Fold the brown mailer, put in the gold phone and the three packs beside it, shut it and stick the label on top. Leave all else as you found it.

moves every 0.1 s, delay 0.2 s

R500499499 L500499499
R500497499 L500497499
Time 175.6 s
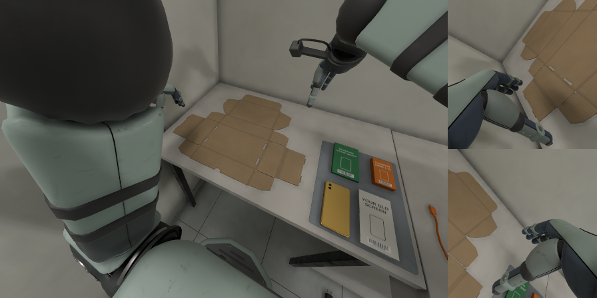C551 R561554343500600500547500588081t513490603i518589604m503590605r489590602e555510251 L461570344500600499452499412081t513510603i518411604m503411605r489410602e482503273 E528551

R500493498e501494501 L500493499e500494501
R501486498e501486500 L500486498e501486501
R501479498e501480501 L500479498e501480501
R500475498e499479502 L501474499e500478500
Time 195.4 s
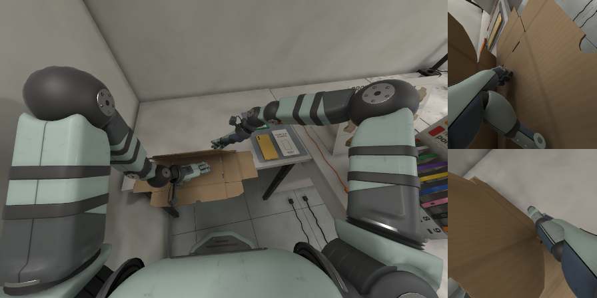C554 R499623332459552425452557567024t546587562i522620582m504629585r483620583e573543306 L469646318490597521413501451081t512531588i517389589m502389591r490389588e447532296 E495554

R526510517497503506500 Li501501502
R513505508498502503500r501500499
Rr501499500
Rr501499500 Lt501498502i501502501m502508503
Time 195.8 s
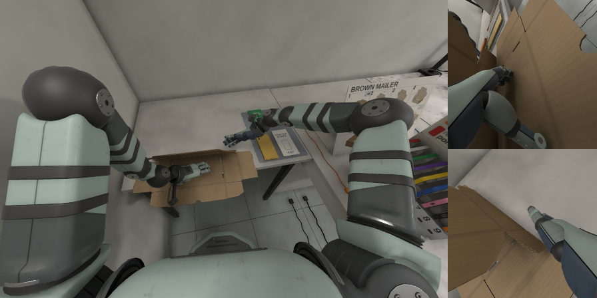C554 R511627340450545426450555567024t546587562i522620582m504629585r485620585e581552307 L469646318490597521413501450081t512531589i518389590m503390591r490389588e446532295 E495554

Rr500503496
Lt502498502m503507503
L497507499500501499500i501502501
hold
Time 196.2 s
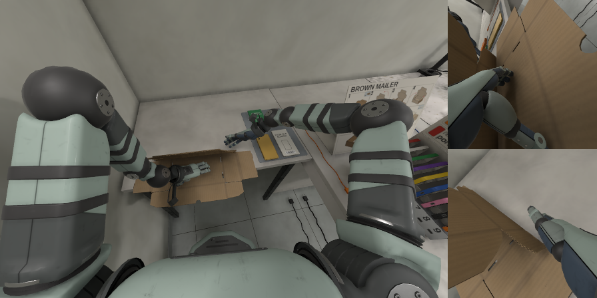C554 R511627341450545426450555567024t546587562i522620582m504629585r485618587e581553307 L469646318490597521413501450081t512531589i518389589m503391591r490389588e446532295 E495554

L497507499501501498500
Lm503505504
hold
L498508499500500499500m502504503
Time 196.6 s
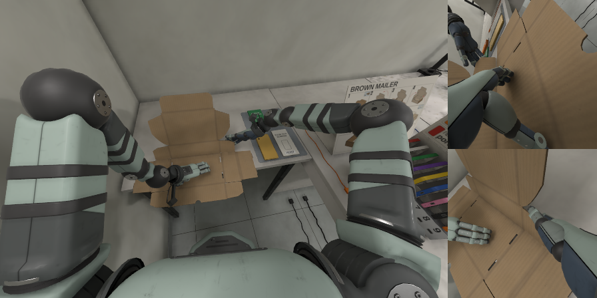C554 R511627341450545426450555567025t546587562i523620581m504629585r485619585e581553307 L469646318492597522413504451081t513532588i518390590m503392591r490389588e444533296 E495554

Lt501497503
Lm502503502
R502506503502498501500 L497508499i500501501
R507518510506494502500 Lm502502502
R511518505507492502500 Lt502497504
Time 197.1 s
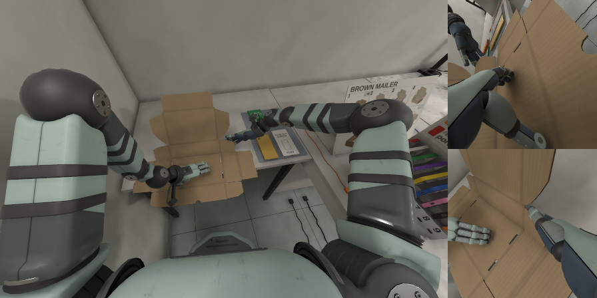C554 R511627341450545426450555567025t546587562i522621581m504629585r485619585e581553307 L469646318492597522413504451081t512532588i518390590m503391592r490389588e444533296 E495554

R514503490505494501500 Li500501501m502502502
R514492476503497499500r497503496 Lm502501502
R509486471503498498500r497499500
R501485470504496497500r499502497
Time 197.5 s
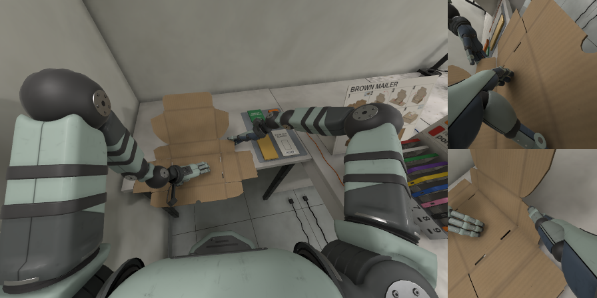C554 R515632341455550426443548567025t546587562i522620581m504629585r488619585e581555307 L469646318492597522413504451081t512532588i518390590m504391592r490389588e444533296 E495554

R492486471504495496500 Lm503501501
R483489475506493494500 Lm503500501
R475493481508492492500e480479500 Lt502497504
R470497488509491490500e470482504
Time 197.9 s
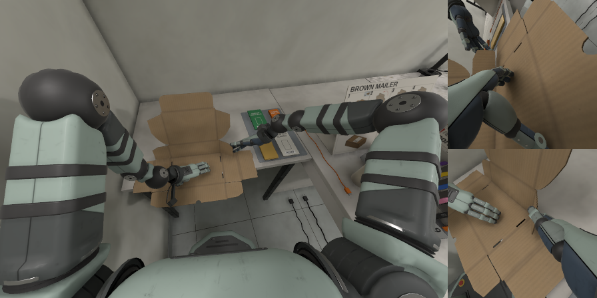C554 R516626329461556427442546567025t546587562i522621580m504629585r486619586e586544302 L469646318492597522413504451081t512531589i518390590m503391592r490389588e443533296 E495554

R467501496510490489500i502498502
R468505504510490489500 Lt502496503i500501500m502500501
R471508510510491488500
R487507504509494494500i500501500m500500501 Lm502501500
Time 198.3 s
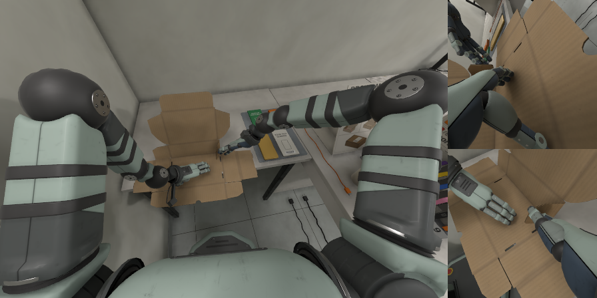C554 R506625324478569431440546565024t546587562i522620581m504629585r486619585e574536303 L468646318492597522413504451081t512531589i518390590m504390591r490389588e443533296 E495554

R511502488506497504500i500501499m501500501 Li500500501
R535500476504498514500i499501499m501500500 L497501499500501499500
R548502471505496518500m501498502 L495488500499502499500
R552506471508492520500m500500499 L490483504496508498500m500501501
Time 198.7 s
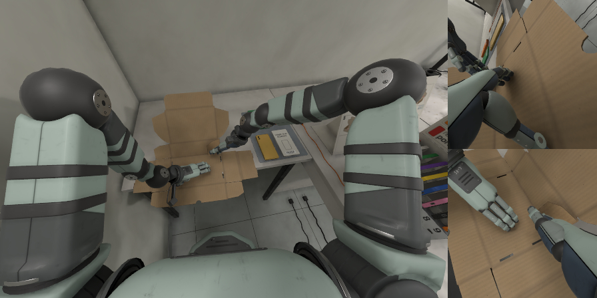C554 R502628324489578439437542565025t546587562i523620582m503629586r486619585e566533303 L469646318492597522413504451081t513532588i518389589m504389590r490389588e445533296 E495554

R552510471512487520500 L482486508490517497500t500500501m498500500e484492495
R540516468516485518500 L476496509486521497500t499502498m498499500e483506503
R520521460518486517500 L475504510486521498500t498503497i500500499
R504522454519489517500 L481513507489516498500
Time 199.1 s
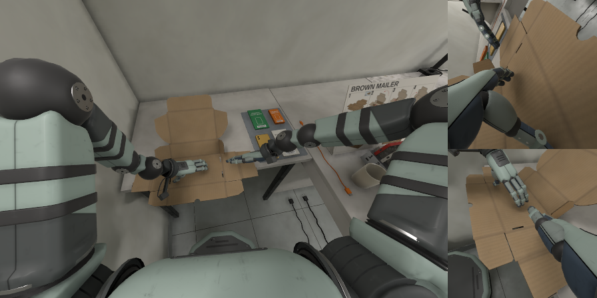C554 R522630313473580446422515560024t546587562i522621581m504628586r486619585e593538293 L465641319496599515407502462081t514528592i518390590m505390591r490389588e440528293 E495554

R498521453519490517500e528538487 L490522503494508499500
R494524455519490517500 L497521499
R489529459520489517500
R482534468519490515500 L499511498m500504503
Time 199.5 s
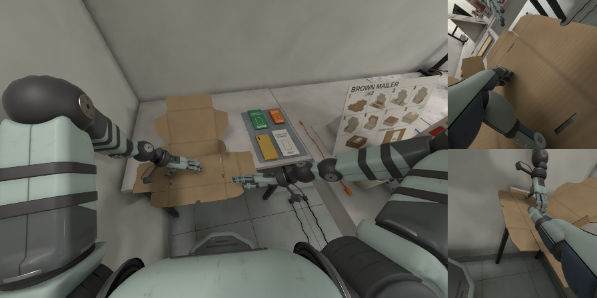C554 R527640295460584463413479545025t546587562i522621581m504629585r486619585e609551286 L458646322501600500401501485081t513531589i518390590m503387590r490389588e435537297 E495554

R475537479518491513500 Lt501500501i501500501m501504503
R476531487514494510500 Lm501505504
R486516492507497505500
Lt500499501i500501501m500506505
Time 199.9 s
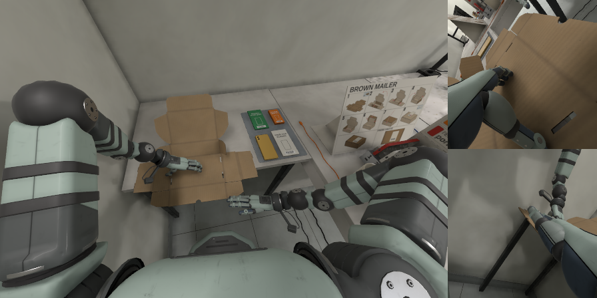C554 R519653283445581479417450522025t546587562i522621581m504629585r486619585e607574292 L457647323501600501401501485081t512532588i517389589m503386588r490389588e434538298 E495554

hold
R500500500 Lm500507506
R495507500501500501500
R486520500503500504500 Li500501501m500508507
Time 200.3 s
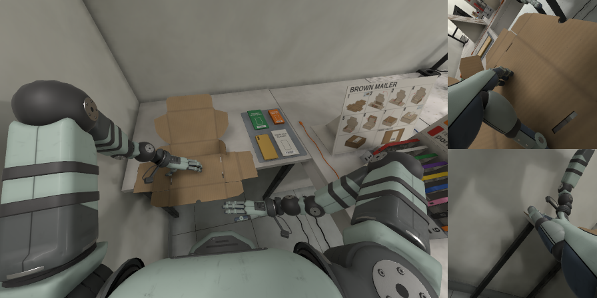C554 R515657281442580483419444517025t546587562i522621581m504629585r486619585e605580294 L457647323501600501401501485081t513532588i518389589m503387588r490389588e434538298 E495554

R478528502504499507500 Lt500499502
R473525507504499507500 Li500501501m500509507
R471513513503500505500 Lm500510506
R474496519
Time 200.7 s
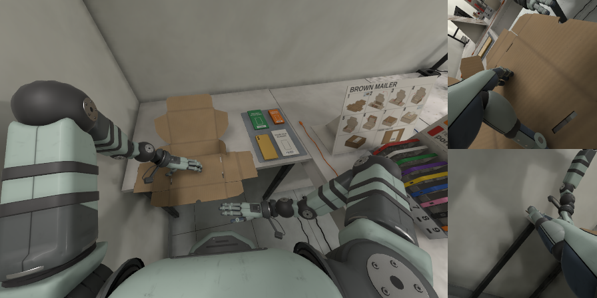C554 R509666282437576486423438513025t546587562i522621581m504629585r486619585e596594297 L458647324502600501401502485081t513532588i518390590m503387589r490389588e434538298 E495554

R480481517495502500500 Lt500498502m500510506
R489470504482504498500 Li501501500m500511507
R495464494473507495500 Lt499498502
R498460494471508492500 Lm500512507
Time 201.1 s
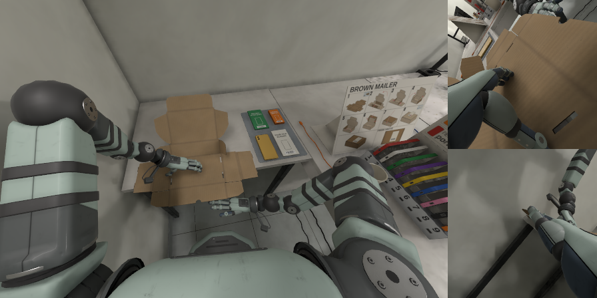C554 R500664288434574485425436515025t546587562i522621581m504628586r486619585e592594300 L458647323502600501401502485081t513532588i518390590m503387589r490389588e434538298 E495554

R497459499471509490500m499502498e513464498
R495459505472510489500m500503497
R493460511474511488500 Lm500513507
R489465519477513487500 Lt499498503
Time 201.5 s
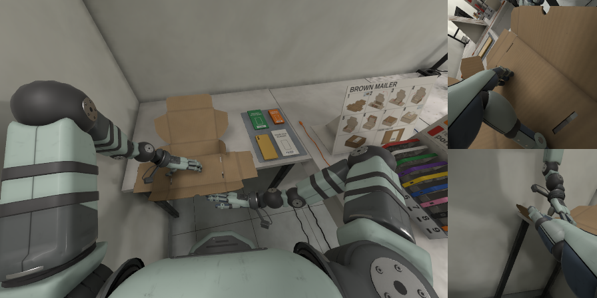C554 R499649285439570463422457546024t546587562i522621581m503627588r486619585e597581300 L458647324502600501401502485081t513532588i518390590m503387590r490389588e434538298 E495554

R487473525482515485500 L500507496497497507500
R486484528489515484500r499504495 L503498494494492519500m501514508
R489492524495512486500m500505495r498506492 L506491492491488529500t501498502i500499500
R495497514m500505495r497508490 L509488492490485534500t501500499e568470478
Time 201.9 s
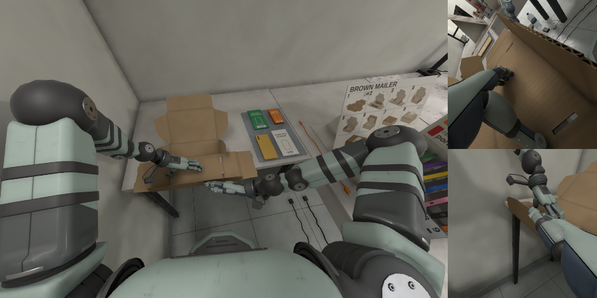C554 R495635290445566450428492569023t546587562i522621581m504626589r487616588e595563302 L458646323500600501401500483081t512531589i518391590m503388589r490389588e435537298 E495554

Rm499503496r496509489 L509490490490481531500t501501498m500513508e548477478
Rm499503496r495508489 L508496487492476522500e519486486
Rm499501498r495508488 L507502484494471513500e500492493
Rm500501499r494508488 L507505483496467507500t501501499m500507506e498497497
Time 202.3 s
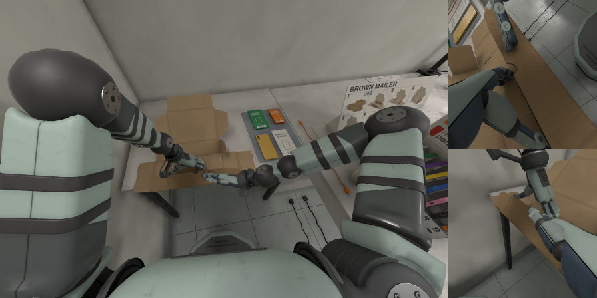C554 R492632296448570452435504576026t546587562i522621581m505631584r489616588e588555304 L461639321466593486413463467081t511530590i518390590m504392591r490389588e455524290 E495554

Rm500498502r494507489 L508506483496465504500m500506505e506499498
Rm500497503r494505492 L510506484496465503500m499504505e512501499
R506502497501499502500r494505492 L510508486499468502500m499503504e512502500
R518506488502496507500r494505493 L507512486505475498500m499502503e508503502
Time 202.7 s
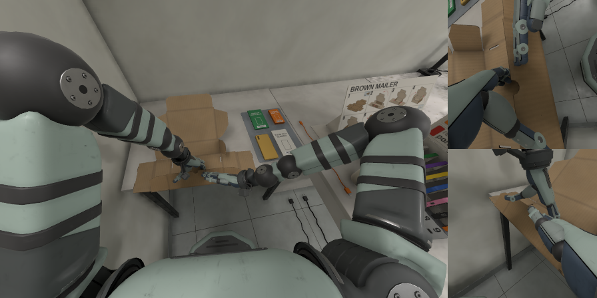C554 R492632296448571452435504576026t546587562i522621581m504631583r487620582e589555304 L467637315470590468438456435081t513531589i518390590m504394593r490389588e454520286 E495554

R529509481502494509500 L503514487507484497500m499501503e505505504
R535511481 L500511490502492499500m499500502
R538512485 Lm499500502
R540512490499498500500r497501500 Lm499499502
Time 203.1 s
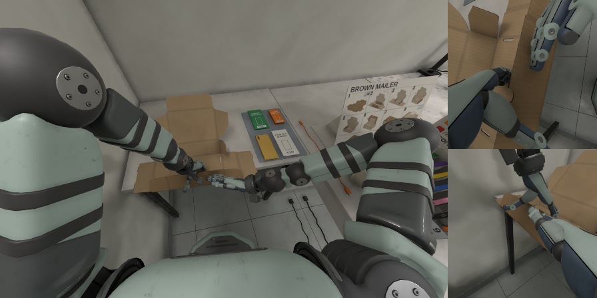C554 R499634291445567451431496572025t546587562i522621581m504629585r484624576e598561299 L471639312487594469464466413081t513531589i518390590m504394593r490389588e456519285 E495554

R541510494498497500500r501500502 Lm499499502
R540508499497496500500r503498504 Lt499500500m499499501
R531505501497496500500r504498503 Lm499498501
R516502501r503498504
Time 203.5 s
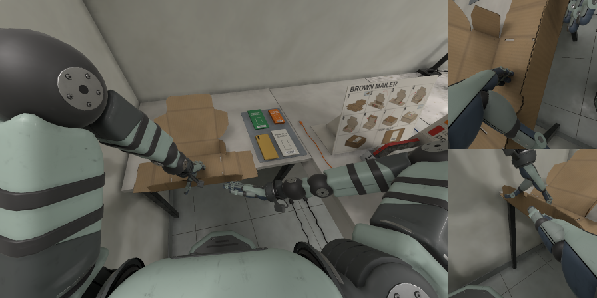C554 R515638287445566449429496570025t546587562i522621581m504629585r481626575e611562286 L471640311489595470466468412081t513531589i518390590m503392592r490389588e456519285 E495554

R503501501r502498503
Rr501498503 Lm500498501
R499500500500500500500 Lm499497501
Lm499497500
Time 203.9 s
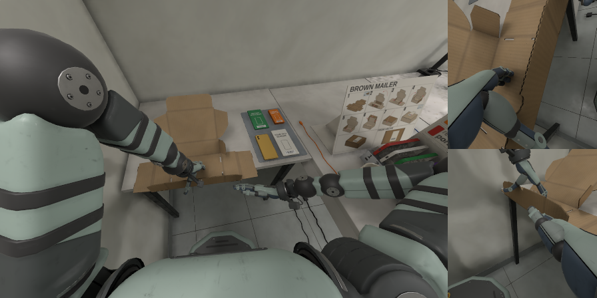C554 R524639287447565445427497568025t546587562i522621581m504629585r485623580e615561280 L471640311488595470466467412081t513531589i518390590m503391592r490389588e456519285 E495554

Lm499496500
R501500505 Lt499500501
R505502515500501500500
R505502525500502499500 Lm499496500
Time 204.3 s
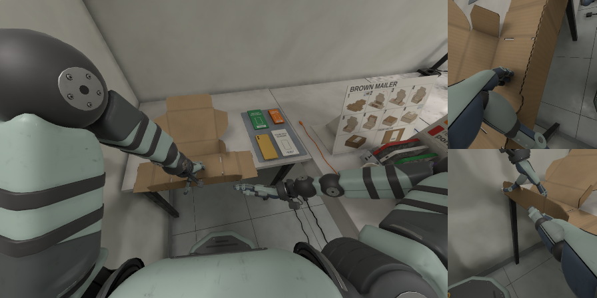C554 R524639287447565445427497568025t546587562i522621581m504629585r485622581e615561280 L471640311488594469466467412081t513531589i518390590m503391591r490389588e456519285 E495554

R498499530500503498500
R488496531498501497500 Lm499496500
R479493529496497494500e475490529 Lt499500499m499495500
R473489524493492489500
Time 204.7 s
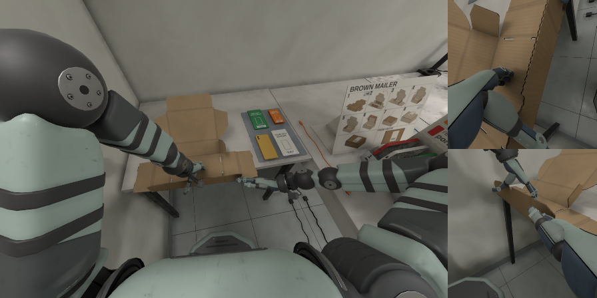C554 R525640296446565447428498570025t546587562i522621581m504628586r486622582e613560283 L471640311488594469466467412081t512531590i518390590m503390591r490389588e456519285 E495554

R470484517490487484500
R470481509489485479500m499502499 Lm500496500
R470482499491486476500m500501500
R481489496498490484500i502500500 Lt500499500
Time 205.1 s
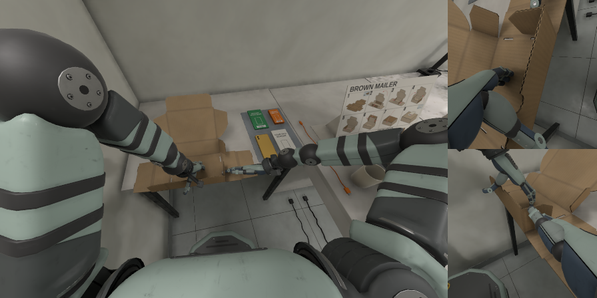C554 R514634306467566433421520558024t546587562i521620582m504628586r486622582e592548300 L471640311488594469466467412081t511531589i518390590m503390591r490389588e456519285 E495554

R505502503509495504500m500500499
R527513507518498519500 Lt500499500m499496500
R539519503524498521500m500501498
R542520497528497517500m500501498
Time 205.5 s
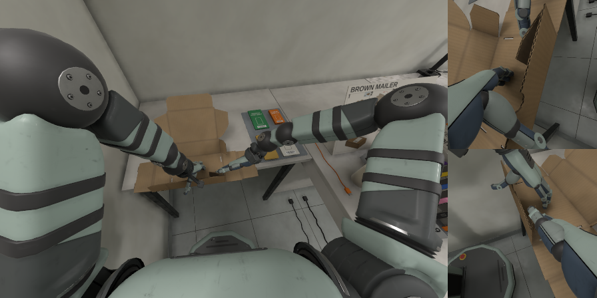C554 R511631306485570430419531549025t546587562i522621581m504629586r486622582e586543302 L472640311489595469466467412081t512531588i518390590m504389590r490389588e458519285 E495554

R540520493530496514500 Lt501500501
R540522487529496512500i499500500
R540523479524496509500e540527455
R538522474519496507500m500502497e532524456
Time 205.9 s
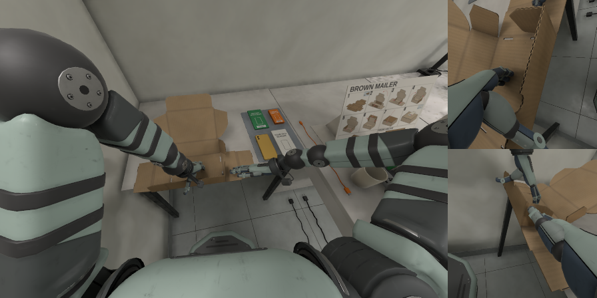C554 R527640307466585460414488549024t546587562i523621581m504627588r486622582e606552289 L471640311488594469466467412081t513531588i518390590m503389591r490389588e457519285 E495554

R533520472517496507500 Lt499500500
R524516479514497505500
R512509489507498502500
hold
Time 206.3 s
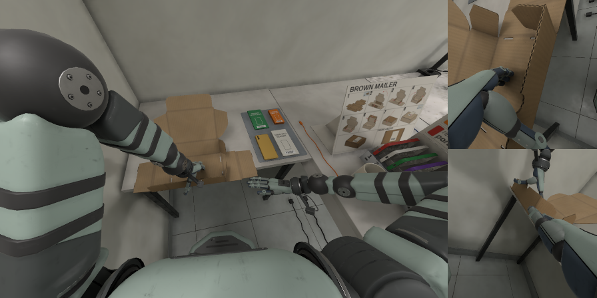C554 R543649298456588485415464537024t546587562i522621581m504627589r486622582e620563271 L471640311488594469466467412081t513531589i518390590m503389591r490389588e456519286 E495554

Lt500500499
hold
hold
hold
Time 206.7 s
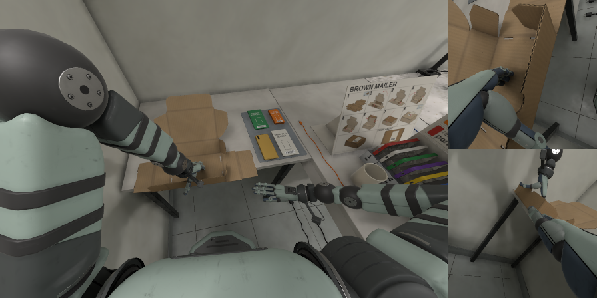C554 R546652295454588490415460533024t546587562i522621581m504627589r486622582e622564267 L471640311488594469466467412081t513531589i518390590m503389590r490389588e456519286 E495554

R499500501
Lm500497500
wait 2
R500515503503500499500 Lt500500501
R500530506506500499500e493519521
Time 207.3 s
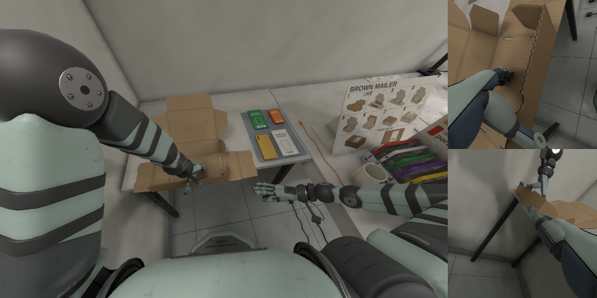C554 R546652295454588490415460533024t546587562i522621581m504627589r486622582e622564268 L471640311488594469466467412081t513531588i518390590m503389590r490389588e456519286 E495554

R499529515506500499500e488517530 Lt499500501
R496517528504500499500e486511529
R495499531e492502516
R496482526501500500500e497490504 Lt499500500m500497501
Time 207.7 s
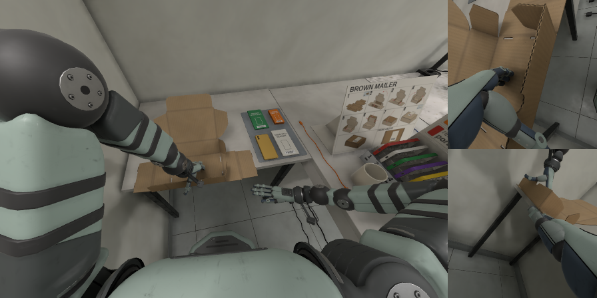C554 R546661299455589495414459531024t546587562i522621581m504627589r486622582e619570275 L471640311488594469466467412081t513531589i518390590m503389590r490389588e456519286 E495554

R497470517501500502500e503485494
R495465509501500505500e507487486 Lt499500500
R488464505500502507500e508492484
R479466505499504507500m500503497 Lt499500499
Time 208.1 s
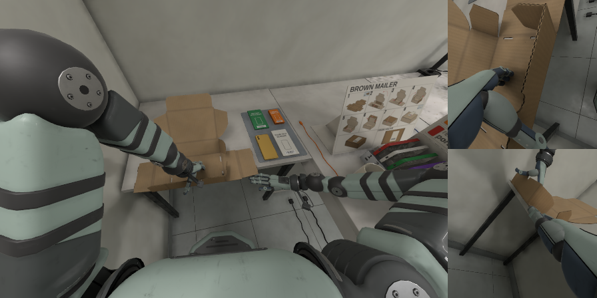C554 R544655309455589497414458530024t546587562i522621581m504627589r486622582e617567278 L471640311488594469466467412081t512531589i518390590m504389590r490389588e456519285 E495554

R471469506499504505500m499504495 Lm500499501
R467473507499502503500
R463479508499501501500m500503495 Lt501500500m501501502
R461485508499501500500
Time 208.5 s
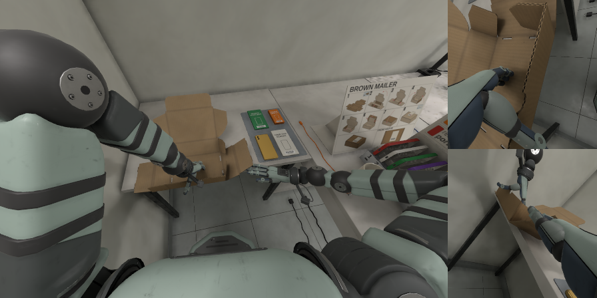C554 R536641312447585498420450534023t546587562i522621581m504626590r486622582e619564274 L471640311488594469466467412081t511531589i518390590m503387590r490389588e456519286 E495554

R462490506498502499500m501504495 Lm502503503
R465494504496504498500m501502497 Lt500499500
R487499501490506500500i496500500 Lm504507505
R515503500482507503500i495500500 L499505495m505509507
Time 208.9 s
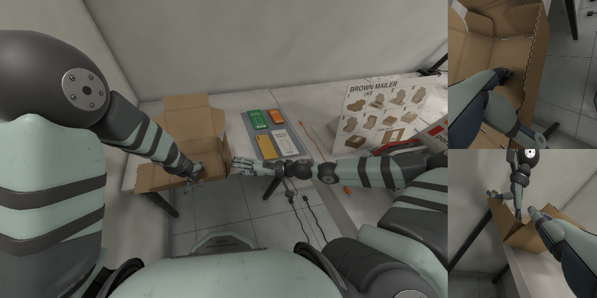C554 R521634314446584497421451535024t546587562i527621581m503628586r486622582e612560284 L471640311488594469467467412081t513531589i518390590m500384588r490389588e457520285 E495554

R533504501476509507500m500500501 Lm505511507
R538503504471511509500i492500500m500500502 Lt499499500m506513508
R531499506467512510500i491501499 Lm506514508
R520493507465514511500i492502498 Lm506515508
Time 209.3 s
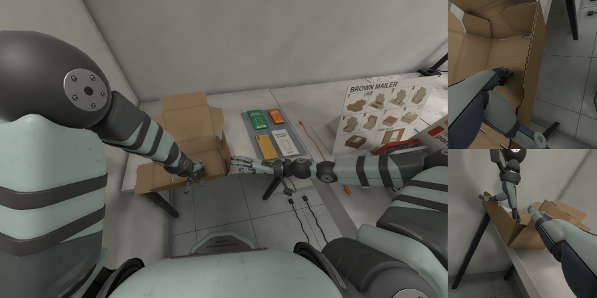C554 R523634313441579484427456552024t546587562i529619582m504630584r486622582e614561282 L471640312488594469467467412081t514531588i518389590m500382587r490389588e457520285 E495554

R513489510466515512500i492502498m500498502 Lm506515508
R513488514466515513500m500497502 Lt500501500m505515508
R514487518466515513500i495503497 Lt501501500m504514508
R514487520467515512500i497503496m503502497 Lt500501500
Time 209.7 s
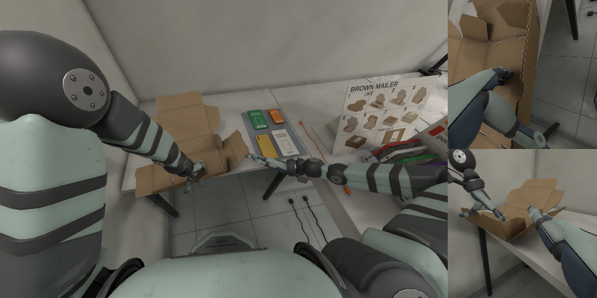C554 R532631315425555464445478580023t546587562i522617584m502628587r486622582e618565275 L471640312488594469467467412081t513530589i518389590m504387589r490389588e457520285 E495554

R509490514476511509500i501503497m502503497 Lt499500500m503513508
R503496505i505501499m500502498 Lm502513508
R500499500i505500501 Lt498500501
hold
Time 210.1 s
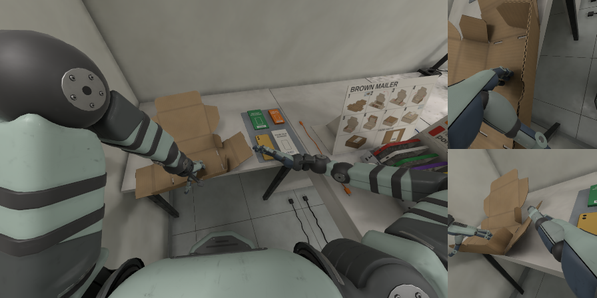C554 R537625323411524462463509592024t546587562i517621580m504628586r486622582e620568272 L471640312488594469467467412081t514531589i518389590m505389590r490389588e457519285 E495554

Lt498500500
Ri501500500 Lt497500500m501514507
Ri501501499
R499499498
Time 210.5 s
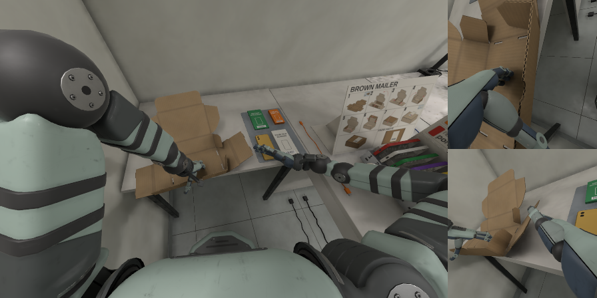C554 R537625323410523462464511593025t546587562i522621581m503628586r486622582e620568272 L471640312488595470467468411081t511531589i518389590m504389590r490389588e456519285 E495554

Lt500500499
Lt502500499
R499499499 Lt501500499m501514508
Lt499499499
Rt501500500i500498502 Lt500499499
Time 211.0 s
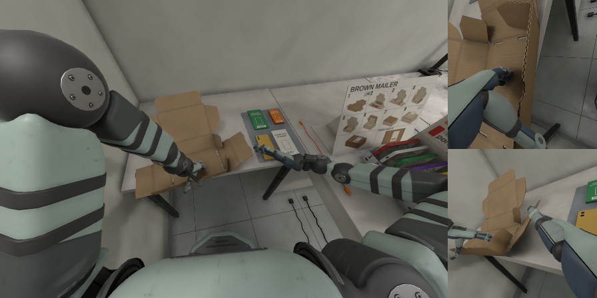C554 R537624323410523462464511593025t546587562i523622580m503628586r486622582e620568271 L471640312488595470467468412081t512531589i518389590m504389590r490389588e456519285 E495554

Rt512490506i499493508m500497503r500499501 Lm501513507
Rt519467520i497484515m500487511r501494507 Lt501500500
Rt508442535i496478518m500476517r502484514 Lt502500499
Rt476426536i496479514m500472513r503478516 Lt502501499m501513507
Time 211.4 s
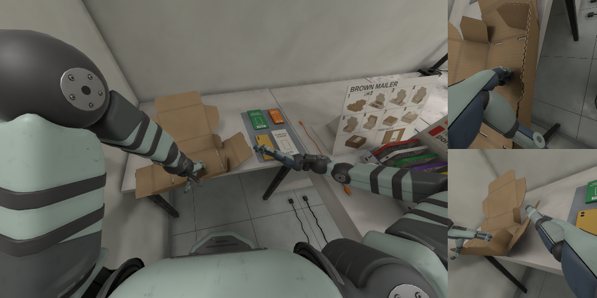C554 R537624323410523462464511593027t553583566i522618585m503627587r486621582e620568271 L471640312488595470467468412081t512530589i518389590m504389591r490389588e456519285 E495554

Rt451431523i498484509m500475509r503477513
Rt459456508i499489505m500484504r502484507
Rt474477498r501491503
Rt489491498 Lt500501500
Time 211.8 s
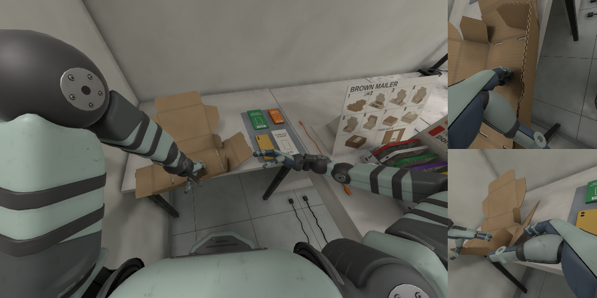C554 R537624323410523462464511593077t530504606i518592603m504595604r489596600e620568271 L471640312488595470466468412081t514531588i518389590m504389591r490389588e456519285 E495554

R500499499
R501499497500501500500 L499507492495501502500m500513506 B501499503
R503499494500502500500 L501507491495502502500t498500500 B503498507
R505500491500502500500 L502507490495503501500 B505497512
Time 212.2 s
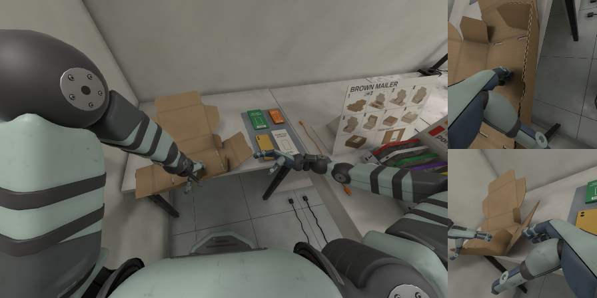C554 R538624323410523462464511593081t513490603i518587605m504590605r489591602e620568271 L471640312488595470466468412081t514532589i518389590m504389591r490389588e456519285 E495554

R506500489500503500500 L503507490495503501500m501513507 B506496515
R506500488500504500500 L504506489495504502500 B507495518
R508500486500504500500 L504506489495504502500m501512507 B508494520
R508499485500504500500 L505506489495504502500t499500500 B508494521
